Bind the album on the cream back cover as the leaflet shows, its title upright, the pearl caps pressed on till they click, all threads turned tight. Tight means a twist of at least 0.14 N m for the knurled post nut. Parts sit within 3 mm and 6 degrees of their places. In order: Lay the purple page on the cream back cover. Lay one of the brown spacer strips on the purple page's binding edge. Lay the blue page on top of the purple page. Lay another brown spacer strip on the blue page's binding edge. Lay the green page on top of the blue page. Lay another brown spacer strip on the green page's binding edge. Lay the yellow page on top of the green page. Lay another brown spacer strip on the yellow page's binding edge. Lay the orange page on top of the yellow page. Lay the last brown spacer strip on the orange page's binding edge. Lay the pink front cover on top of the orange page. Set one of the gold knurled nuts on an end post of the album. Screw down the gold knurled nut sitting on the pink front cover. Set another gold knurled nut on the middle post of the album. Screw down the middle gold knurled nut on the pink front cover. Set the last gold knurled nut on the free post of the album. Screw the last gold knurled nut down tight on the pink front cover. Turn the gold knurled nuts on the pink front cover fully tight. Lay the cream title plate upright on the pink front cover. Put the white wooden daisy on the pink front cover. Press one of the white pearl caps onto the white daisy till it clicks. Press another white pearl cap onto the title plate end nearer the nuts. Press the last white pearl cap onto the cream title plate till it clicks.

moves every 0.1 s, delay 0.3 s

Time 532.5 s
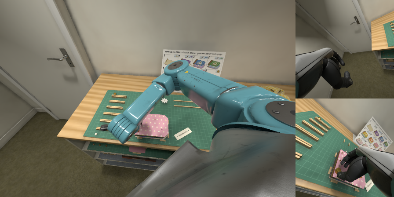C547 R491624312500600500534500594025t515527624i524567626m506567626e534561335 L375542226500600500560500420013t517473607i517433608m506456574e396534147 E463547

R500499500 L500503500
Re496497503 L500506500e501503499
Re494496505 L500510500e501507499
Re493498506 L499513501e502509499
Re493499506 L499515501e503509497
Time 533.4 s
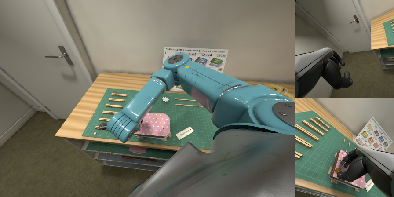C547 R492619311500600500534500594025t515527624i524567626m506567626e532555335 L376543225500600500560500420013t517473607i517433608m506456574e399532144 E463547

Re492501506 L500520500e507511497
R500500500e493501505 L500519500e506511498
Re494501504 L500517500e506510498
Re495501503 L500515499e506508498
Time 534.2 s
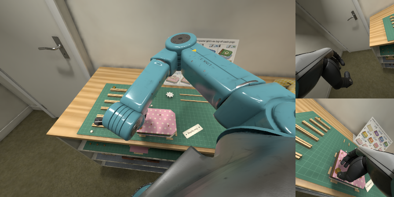C547 R496602306500600501534500594025t515527624i524567626m506567626e531538335 L380542220500600500560500420013t517473607i517433608m506456574e408524136 E463547

hold
hold
hold
R493502510500494500500t500498500i500501500m500501500e505492501
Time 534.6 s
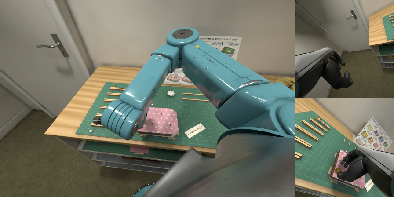C547 R497599305500600500534499594025t515527624i524567626m506567626e531536334 L381542219500600500560500420013t517473607i517433608m506456574e411522134 E463547

R486504522500487500500i500502500m500502500e514488503
R480504533500481500500e523490505
R476504540500477500500e528493506
R473504544500474500500e529495505
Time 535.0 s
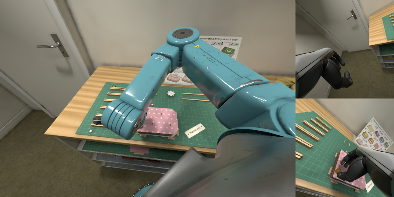C547 R496599305500600500533500595025t515527624i524567626m506567626e532534335 L381542219500600500560500420013t517473607i517433608m506456574e411522134 E463547

R473504544500473501500e529496504
R473504544500472501500e527498503
R473504544501472501500e522502502
R473503544501472501500e517502501
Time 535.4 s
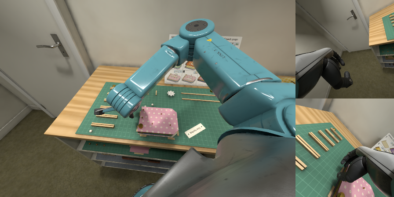C547 R486601322501600500499500600029t515525624i524569626m506569626e542531337 L381542218500600500560500420013t517473607i517433608m506456574e411522134 E463547

R474504544500472501500e513504501
R473504544500473501500e506505501
R473505544500473501500e497503500
R473505544500473501500
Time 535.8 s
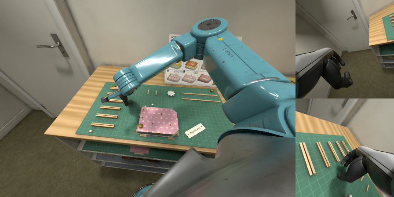C547 R474603340501600500460501592029t515525624i524569626m506569626e551531337 L381542218500600500560500420013t517473607i517433608m506456574e411522134 E463547

R474505543500474501500
R476505539500478501500
R478504535501482502500
R481505529501486501500
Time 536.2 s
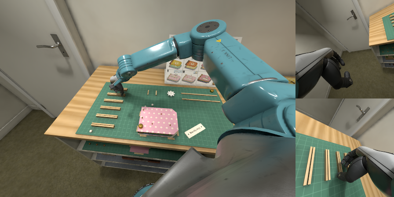C547 R463605359501600499427501569029t515525624i524569626m506569626e549532338 L381542219500600500560500420013t517473607i517433608m506456574e411522134 E463547

R484505525501489500500
R486504522501491500500
R488504519500492501500
R493503511500495501500
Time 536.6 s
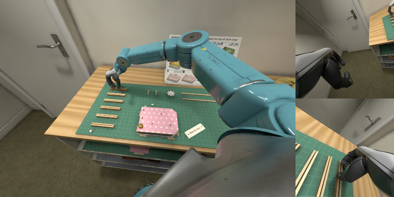C547 R454607374501600500411501546029t515525624i524569626m506569626e539540337 L381542219500600500560500420013t517473607i517433608m506456574e411522134 E463547

hold
hold
hold
hold
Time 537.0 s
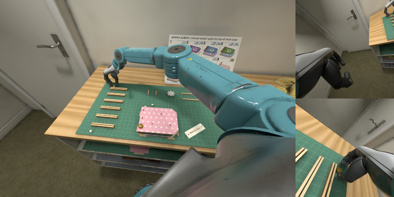C547 R449609381500600499407500536029t515525624i524569626m506569626e529547334 L381542219500600500560500420013t517473607i517433608m506456574e411522134 E463547

R500506500t500503500i500497500m500497500
R500511500t500505499i500497499m500497499
R500512500t500502500
R500510500i500499500m500499500
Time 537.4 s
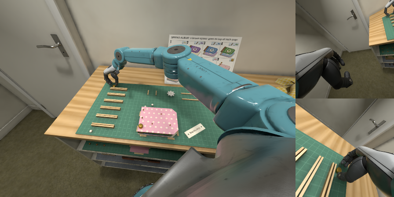C547 R449609381500600500407500536029t515525624i524569626m506569626e529547334 L381542219500600500560500420013t517473607i517433608m506456574e411522134 E463547

hold
hold
hold
Rt500503500i500497500m500497500
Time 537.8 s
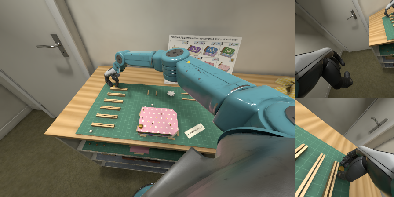C547 R449613381500600500407500536023t515528624i524566625m506566625e528550333 L381542219500600500560500420013t517473607i517433608m506456574e411522134 E463547

Rt500505500i500495500m500495500
Rt500505500i500494500m500495500
Rt500505500i500494500m500495500
Rt500499500i500499500m500497500
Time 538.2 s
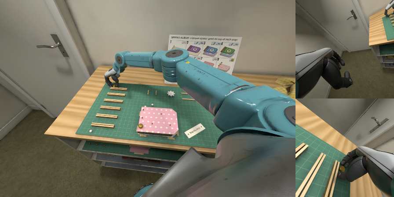C547 R449613381500600500407500536022t515528624i524565626m506565625e528550333 L381542219500600500560500420013t517473607i517433608m506456574e411522134 E463547

Rt500504499i499498499m500498499
Rt501509497i499496498m500497498
Rt501512496i499495498m500496497
R500499500m500496498
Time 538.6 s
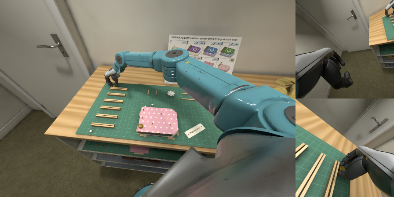C547 R449613381500600500407500536015t515531625i524560626m506560626e528550333 L381542219500600500560500420013t517473607i517433608m506456574e411522134 E463547

R500492500i499494498
R500483500
R501475498500497500500
R504472495500492500500e509484505
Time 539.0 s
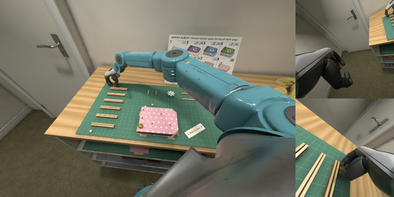C547 R449613381500600500407500536012t515533624i524560625m506560625e528550333 L381542219500600500560500420013t517473607i517433608m506456574e411522134 E463547

R510473486500482500500e519486506
R518479477500472500500e524493507
R523487471500466500500e525500506
R525495468500465500500e523504505
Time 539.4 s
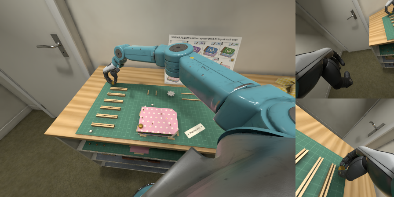C547 R449605381500600500406500533012t515533624i524560625m507560625e531545335 L381542219500600500560500420013t517473607i517433608m506456574e411522134 E463547

R525500466499464499500e518506503
R525501466499464499500e513506502
R525501466499464500500e511505501
R525500466499464500500e509504500
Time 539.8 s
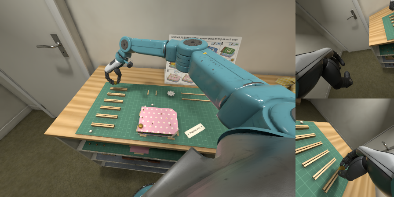C547 R457597371500600501400500493012t515533624i524560625m507560625e542543337 L381542219500600500560500420013t517473607i517433608m506456574e411522134 E463547

R525501466499464499500e506503500
R525501466499464499500e505502500
R525501466499464499500e505501500
R525500467500464499500e504501500
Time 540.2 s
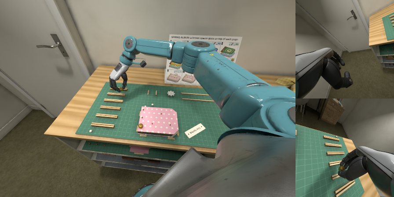C547 R469597355499600501421500438012t515533624i524560625m507560625e548545338 L381542219500600500560500420013t517473607i517433608m506456574e411522134 E463547

R525500467500465499500e503500500
R525501466499465499500e503500500
R526501466499464499500e502500500
R525501467499464499500e501501500
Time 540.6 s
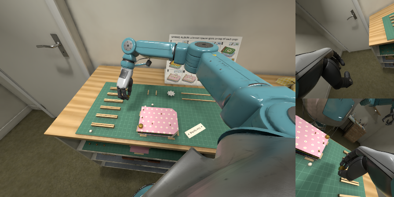C547 R480597340499600501463501407012t515533624i524560625m507560625e550545338 L381542218500600500560500420013t517473607i517433608m506456574e411522134 E463547

R524502468500465499500e500501500
R522505470500467499500e498502500
R516510478499474500500e496505499
R509513487499482500500e495506499
